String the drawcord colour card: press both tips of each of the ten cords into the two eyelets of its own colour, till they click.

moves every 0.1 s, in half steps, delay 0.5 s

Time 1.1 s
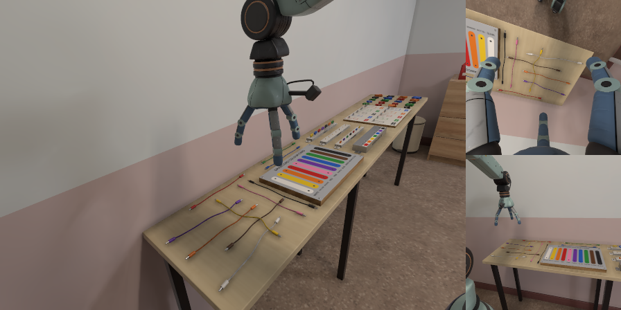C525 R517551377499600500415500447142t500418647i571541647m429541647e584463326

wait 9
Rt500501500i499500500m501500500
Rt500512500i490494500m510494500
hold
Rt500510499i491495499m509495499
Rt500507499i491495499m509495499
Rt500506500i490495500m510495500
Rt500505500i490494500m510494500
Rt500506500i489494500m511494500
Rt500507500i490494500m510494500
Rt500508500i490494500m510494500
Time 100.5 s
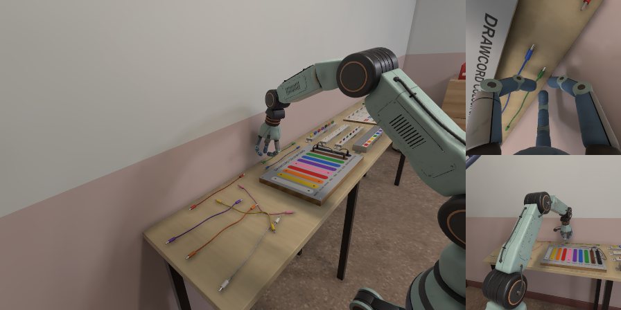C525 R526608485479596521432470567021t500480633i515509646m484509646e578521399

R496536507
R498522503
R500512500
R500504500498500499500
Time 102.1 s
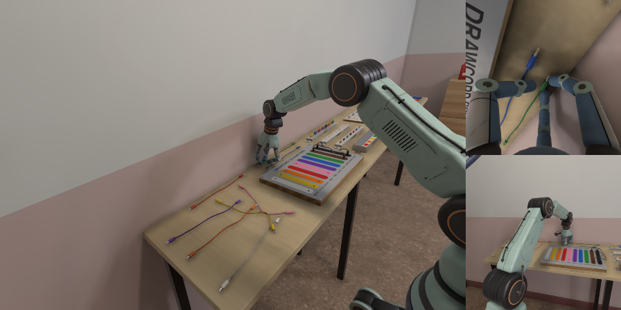C525 R527618486483597517431476569023t500480633i517509647m485511647e576526403

Rm502504500
R500500500m503504501
Rm502503501
hold
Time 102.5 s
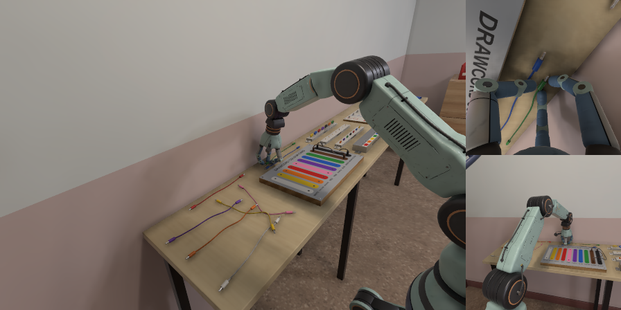C525 R528618485483597517431476569023t500480633i516509647m482506646e577526403

hold
hold
hold
hold
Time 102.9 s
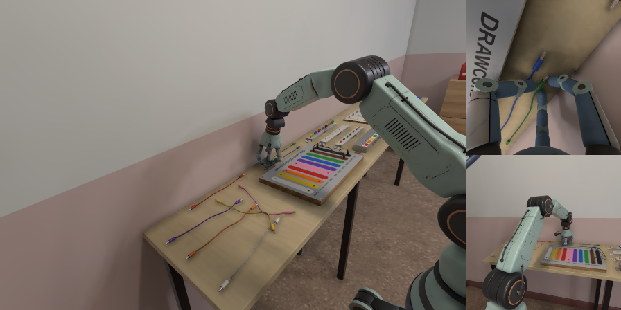C525 R528618485483597517431476569023t500480633i516509647m482508646e577526403

hold
hold
hold
hold
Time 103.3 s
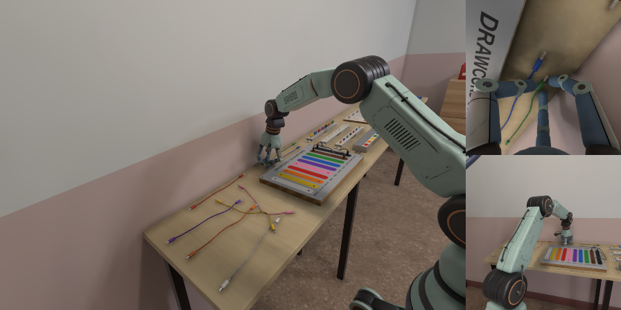C525 R528618485483597517431476569023t500480633i516509647m483509647e577526403

hold
hold
hold
hold
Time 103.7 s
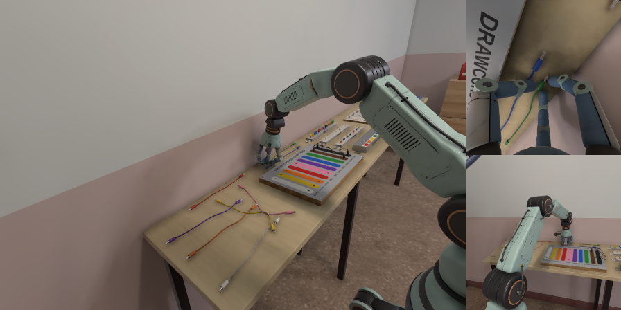C525 R528618485483597517431476569023t500480633i516509647m483509647e577526403

hold
hold
hold
R500482500498500496500t500496504i497499486m484510499
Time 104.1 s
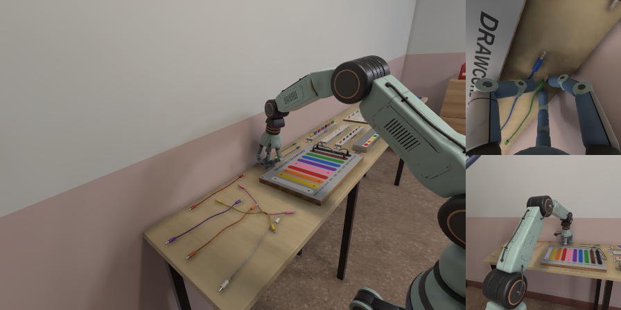C525 R528618485483597517431476569023t500480633i516509647m483509647e577526403

R499466502493502493500t500493506i487493476m498501495
R498464506486504486500t500486505i503502489m491506487
R500470507480506480500t500496497m496502487
R499484504486504486500t500500494m497502491
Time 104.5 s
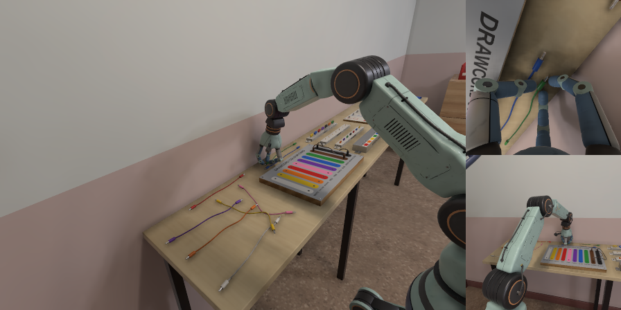C525 R528618485483597517431476569023t500480633i516509647m483509647e577526403

Rt500504495m504497497
Rt500506498m505497499
Rt500506500m505497500
Rt500506500m505497500
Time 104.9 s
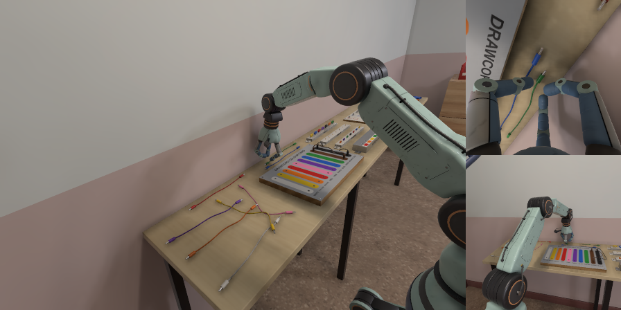C525 R528612485491599509431487571031t500469638i511506630m477514638e574532406

Rt500508495i489494493m511494493
Rt500501500i501500500m502499500
Rt500499501
hold
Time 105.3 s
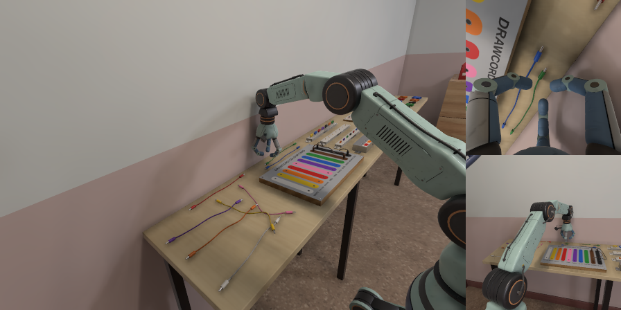C525 R528610485495600505432493573032t500474633i517510632m477513633e573534408

R499508502i499500501m501500500
R499524502500502500500t500504498i493496497m506497497
R497538501t500503499i498499499m503498499
R497546501500504500500t500501500i502501501m499500501
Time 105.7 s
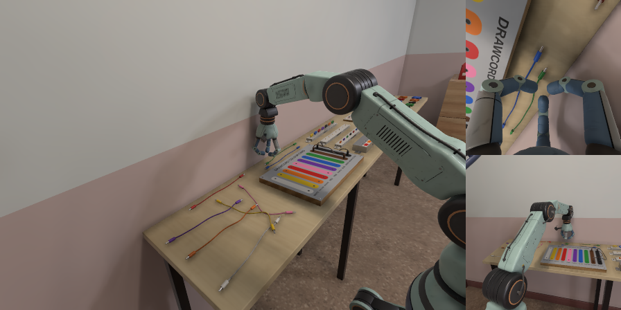C525 R528610485495600505432493573017t500482630i512507629m485508630e573534408

R499544502t500499501
R499532502
R500518500
hold
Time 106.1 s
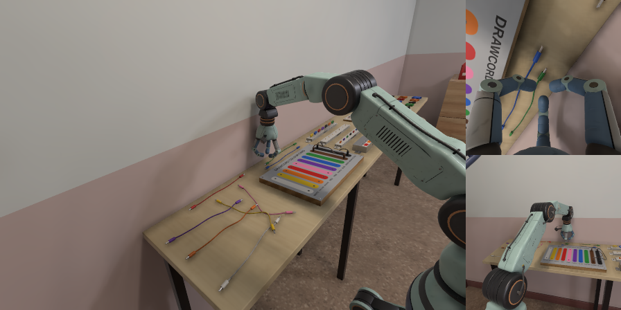C525 R528613486495600505432493573021t500480632i515509632m484509632e573535408

hold
Rt500499502
hold
Rt500504501i496498500m504498500
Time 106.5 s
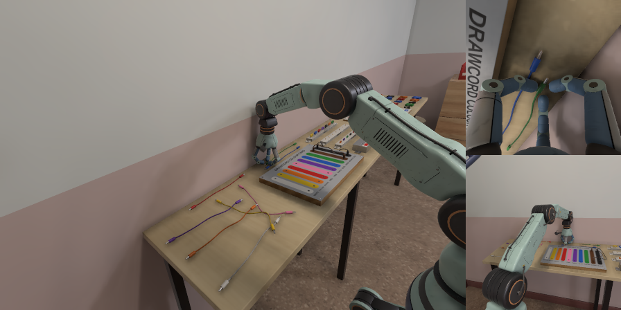C525 R527622486495600505433493574021t500481632i516509632m484509632e572538409

Rt500504501
Ri496498500m504498500
Rt500503501i496497500m504498500
R499504502t500503501i496497500m504498500
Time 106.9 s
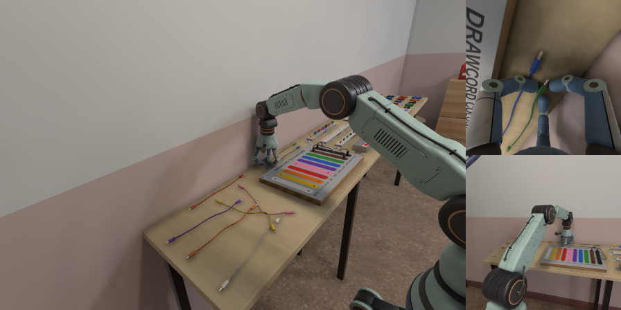C525 R527622486495600505433493574021t500482631i517510632m484509632e572538410

Rt500499500i499499499m501499499
Rt500502499i496498497m504497497
Rt500504498i494496496m506496496
hold
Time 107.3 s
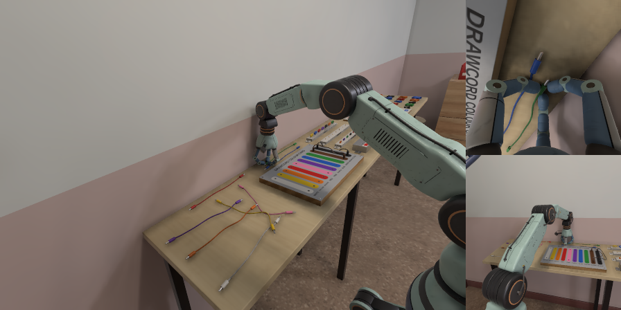C525 R527622486495600505433493574014t500486632i513508633m487507632e572538410

hold
hold
hold
hold
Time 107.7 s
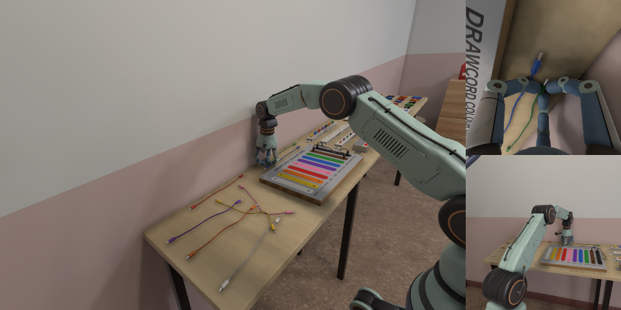C525 R527622486495600505433493574010t500486631i510507632m489506632e572538410

hold
R499488502t500505497i495496496m506495495
R501470498m507495495
R508446488t500505498i496496497m506496496
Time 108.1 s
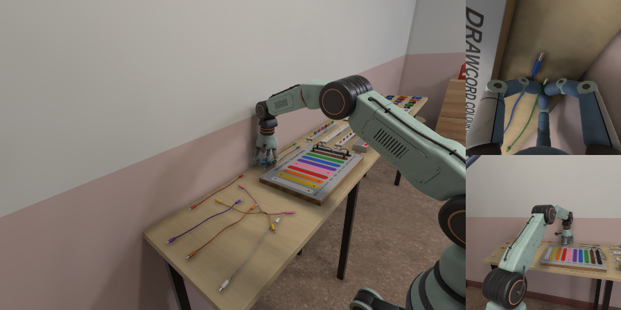C525 R527622486495600505433493574007t500487631i508506631m490506632e572538410

R520436473500496500500t500504499i498497498m504496497
R542454444500474500500
R561482418500454500500t500504498i497496497m504496497
R557502406498448499500
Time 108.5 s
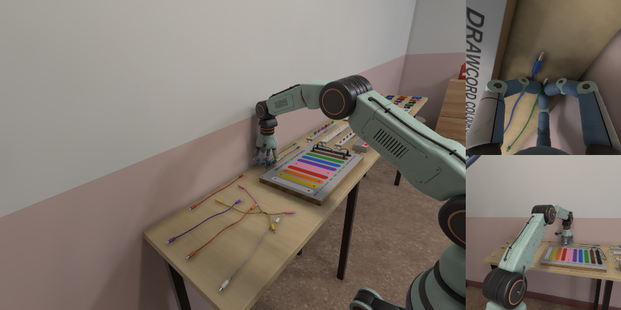C525 R527621486495600505433493574007t500487632i508506631m491506632e572537409

R537514412498452499500t500505498i496495496m504496497
R512524427498464499500t500506497i495495495m505496496
R494528443498478499500t500505498i496495496m504497497
R488524463i496496497m503497498
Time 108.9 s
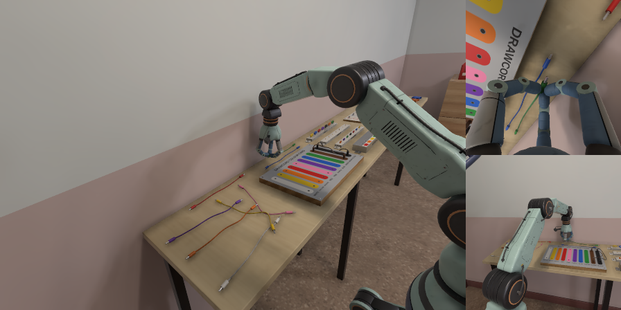C525 R534610477494600505424492565005t500488632i507507631m493505631e579520398

R491516477t500504498i497496497
hold
R499502497
hold
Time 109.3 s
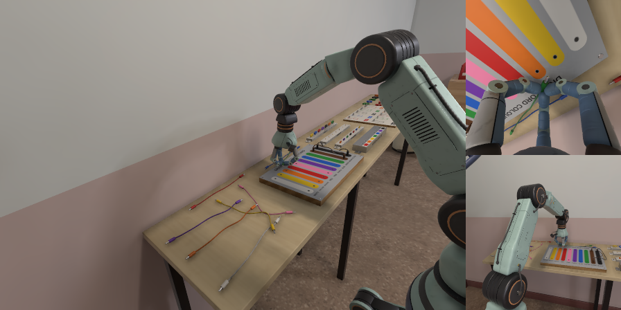C525 R540613461493600504409492540004t500488632i507507631m494505631e582512390

hold
Rt500505498i495495496m504496497
Rt500504498i497496496m503497497
Rt500499499i502499498m497500499
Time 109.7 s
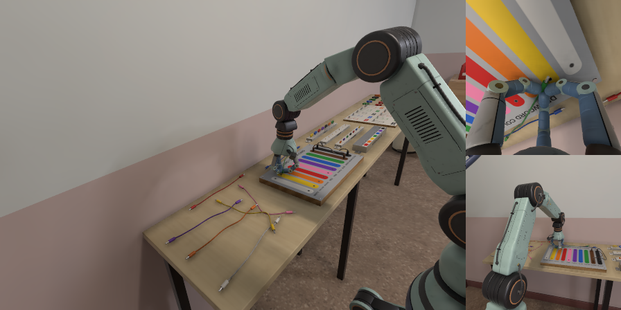C525 R539616455494600503407493537004t500488632i507507632m494505631e581511388

Rt500493500i508502500m491504501
Rt500491501i510503501m489505502
Rt500492501i509504502m489505502
Rt500495501m495502501
Ri502501501
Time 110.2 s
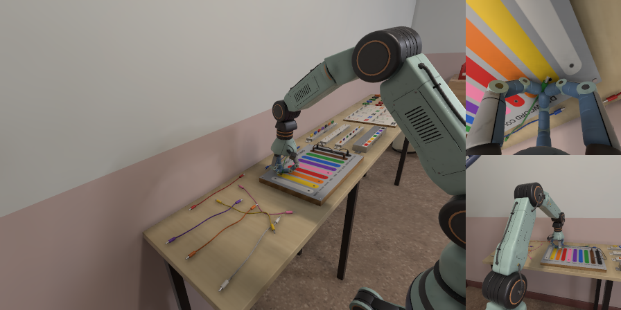C525 R539616455494600503407493537004t500488632i507507632m494505631e581511388

Rt500498501
R500494500t500498502
R499480502t500499502
R501466506491490503500t500500501
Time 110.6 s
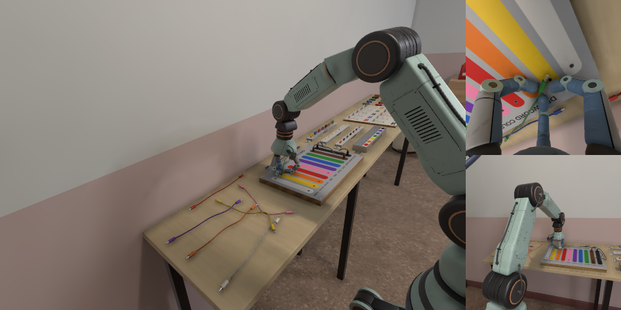C525 R538616455494600503407493537024t500480632i517510632m483510632e581511388

R503460509475472510500t500502499
R507464514460456517500
R508472520450446525500
R511482524451448530500
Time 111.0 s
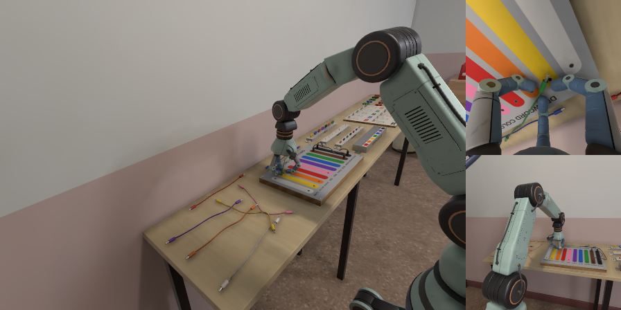C525 R538615455494600502407493537027t500478633i518510633m482510632e582511388

R512492525460458528500
R511496517472472520500
R504500508486486510500
hold
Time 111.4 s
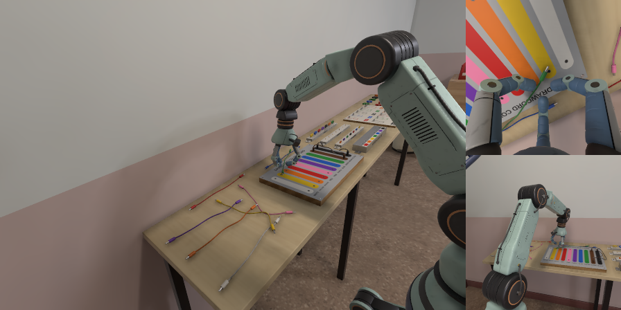C525 R539608456489598484402492520026t500479633i518510633m482510632e582515394

hold
hold
R498508492500496500500t500502499i496498498m503498498
R493514481500492500500t500509495i487493491m512493492
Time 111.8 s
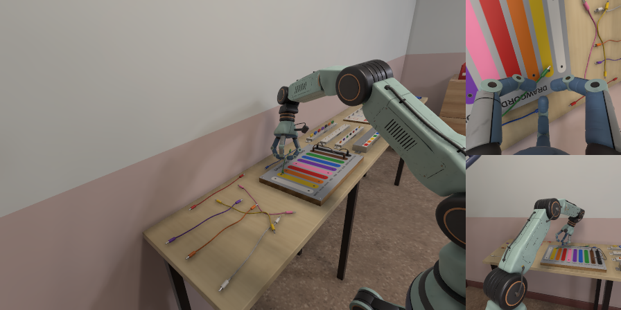C525 R541605460481586452403475493025t500479632i518510633m482510632e583531410

R490522472500486500500t500504498i494497496m505497497
R489528466500480500500t500509495i488493492m512493492
R492532473500482500500t500497503i506503505m495503505
R494530484500488500500t500496504
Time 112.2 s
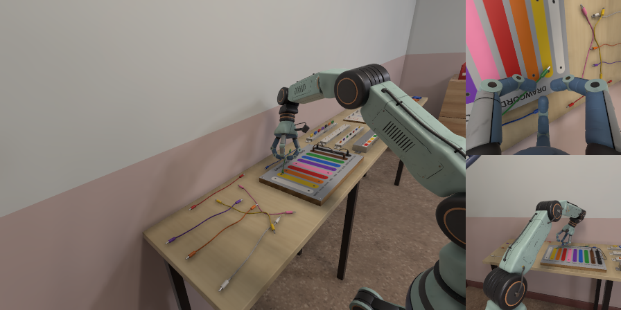C525 R541605460481585451404474492025t500479632i518510633m482510632e583532411

R496524492500494500500
R499516497
R500508500
hold
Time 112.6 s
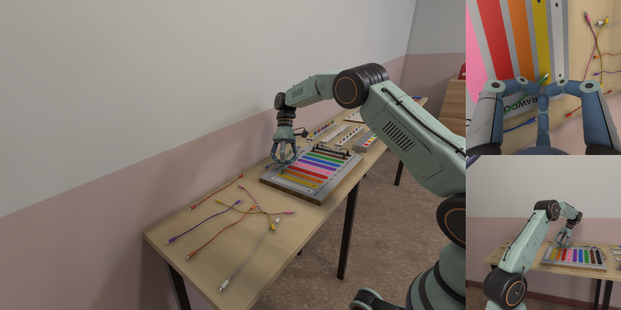C525 R539610454487585449406474480004t500488628i507504626m492504626e580531409

hold
Rt500505500i496498500m504497500
hold
R500504500t500505500i496498500
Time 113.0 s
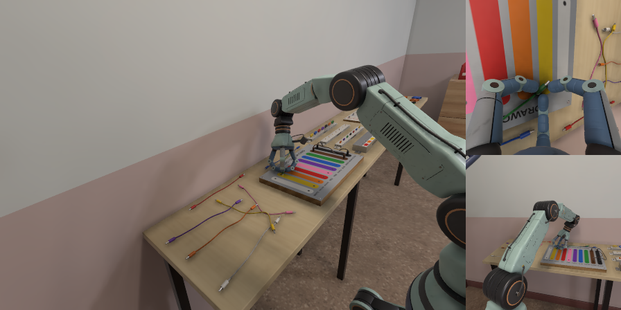C525 R539615452489585448406473476019t500483633i515509632m485508632e579532410

Rt500504500i496498500m504497500
Rt500504500i496498500m504497500
Rt500499500i496497500m499500500
Ri496497500
Rt500501499i500499500m501498499
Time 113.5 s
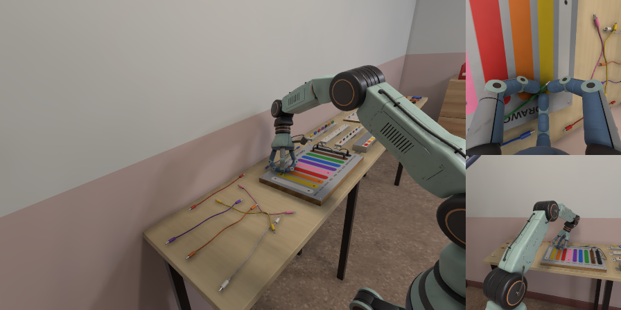C525 R539615452489585448406473477013t500486632i513508632m488507632e579532410

Rt500504498i498499498m504496497
R500502500t500505497i497499497m506496496
Ri496498497m506495496
Rt500505497
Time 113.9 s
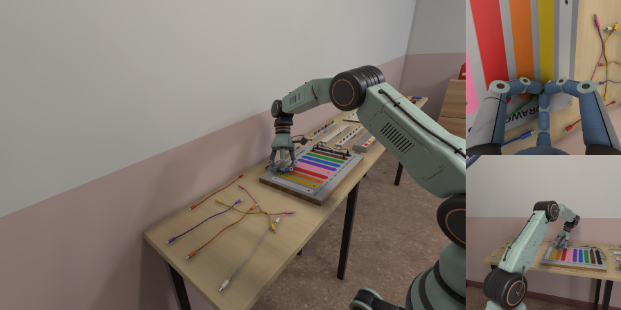C525 R539615452489585448406473477007t500488633i508505632m490507633e579532410

Rt500504498i500500501m504495497
Ri502501502
hold
Ri501501502m504494496
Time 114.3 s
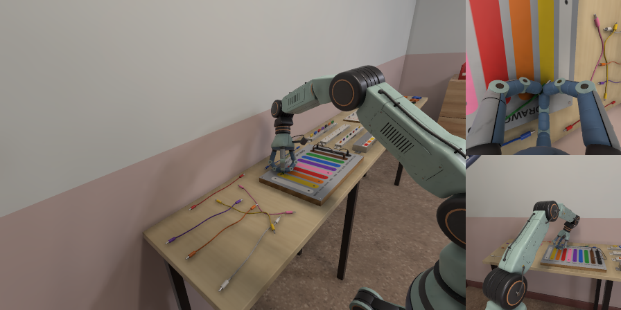C525 R539615452489585448406473477005t500488633i507504631m490507633e579532410

hold
hold
hold
R500494500
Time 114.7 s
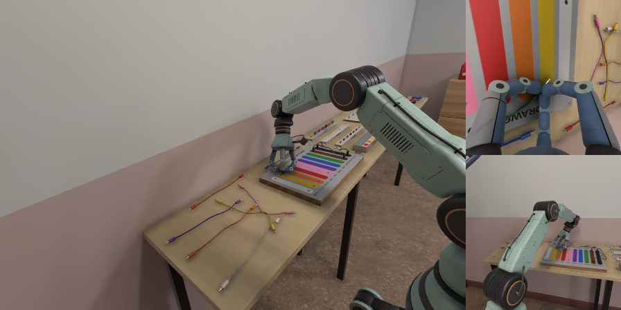C525 R539615452489585448406474477004t500489633i506503630m491508633e579532410

R500484500t500506496i497498499m506493495
R500476500m506493494
R500470500
R500464500
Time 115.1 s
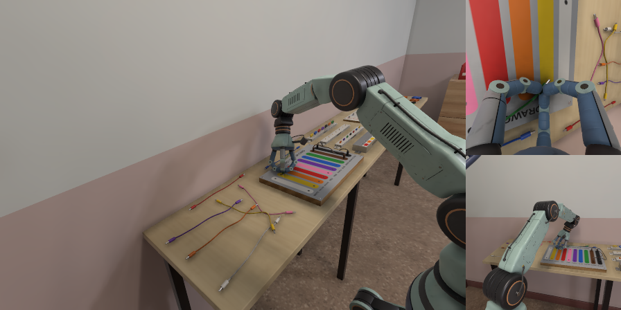C525 R539615452489585448406474477005t500489633i507504631m491507633e579532410

R502460504500502500500
R506462516500514493500t500507495i499500500
R511466531500530486500
R516464544498556477500
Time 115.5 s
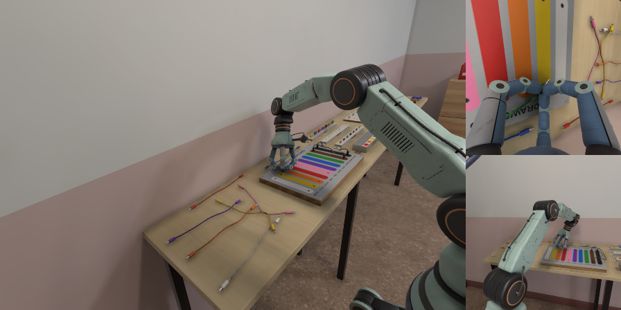C525 R539612452489585448406474477004t500489633i506503631m491507633e579531409

R520456554498578470500
R521454555498586467500m507492493
R519458551497588469500t500508494i499499500m508492492
R517462547494592470500i498499500m509491492
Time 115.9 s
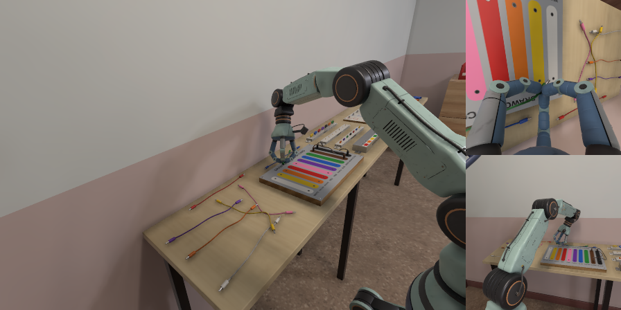C525 R540603455488585449404477484003t500489633i506503630m491507633e581530409

R516462544492594473500t500509493i498498500m509491491
R516464542490592475500
R516466542487592477500
R516466542484594480500
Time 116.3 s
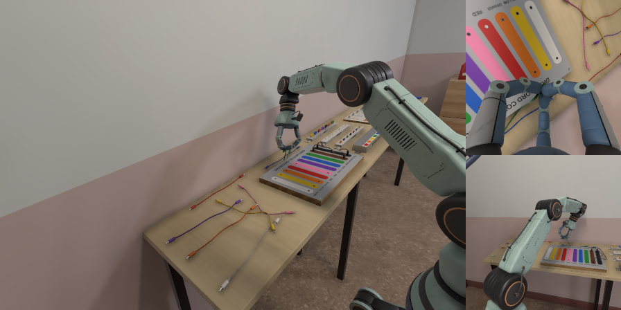C525 R543595464481588456405495531003t500489633i506503630m491507633e584530411

R517468540485592483500
R516468537483592486500
R518468534479594488500
R524466525478594490500
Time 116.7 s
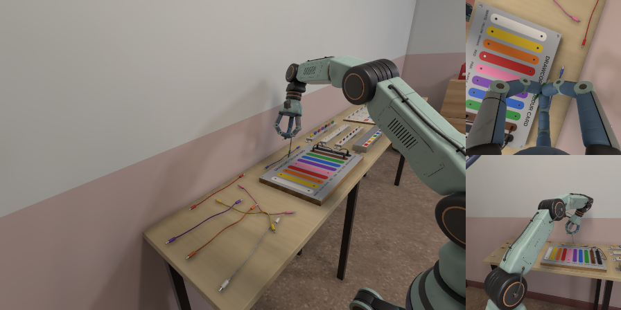C525 R547585476472590468456518588003t500489633i506503631m491507633e589530413

R531466515477592492500
R537470495474592495500
R539478478474592500500i499499500m509490490
R539486463473592501500t500509494i494497495m510493492
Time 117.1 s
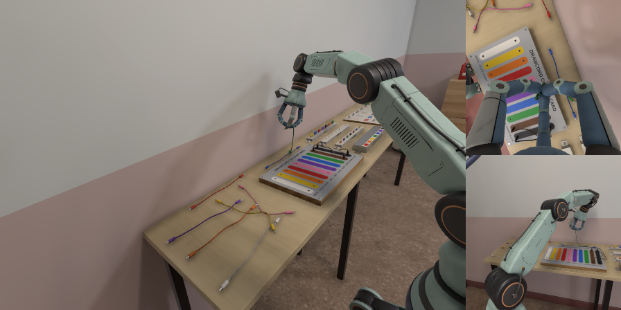C525 R550579484465591477517530594003t500489633i506503631m491507633e592530413

R534494455470590502500
R532500452468588505500
R533500450466588508500
R533500447463588512500
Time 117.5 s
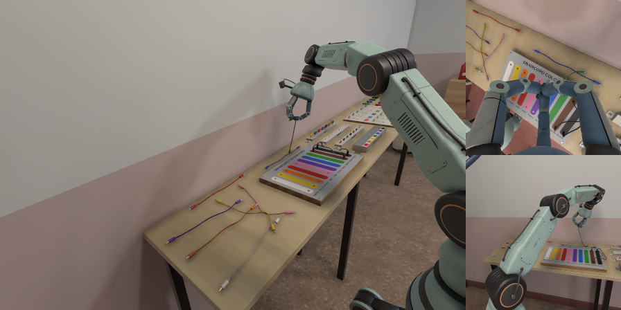C525 R556572487457590488573542554003t500489633i506503631m491507633e597522409

R535502447462588513500
R541506445461586515500
R546512449461584520500
R555522457460582521500
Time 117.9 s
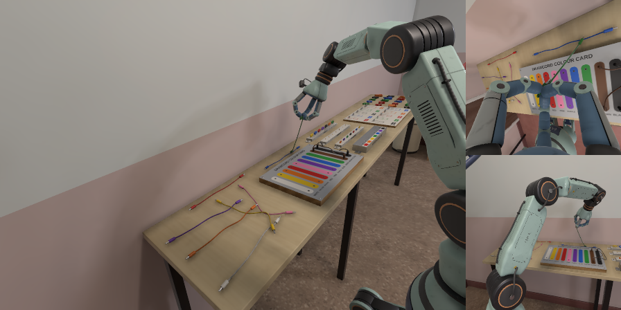C525 R565570477449586502584550477002t500489633i504502629m492508633e601505388

R566534469460578521500
R577552493473552516500
R583566516487526508500
R583574531493508503500t500507496i497498499m508493494
